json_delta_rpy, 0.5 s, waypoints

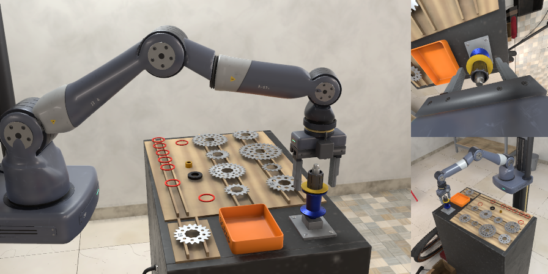R 709 -35 116, -1 1 -100, 97 24 -1, 73. Base. Camera 508 -1065 624, -4 93 -36, 100 4 -1

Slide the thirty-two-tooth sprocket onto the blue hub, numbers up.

{"arm": {"position": {"x": -0.2, "y": 1.2, "z": 43.7}, "rotation": {"roll": -0.5, "pitch": -0.2, "yaw": 0.5}}, "base": {"forward": 0.0, "left": 0.1, "turn_left": 0.0}}
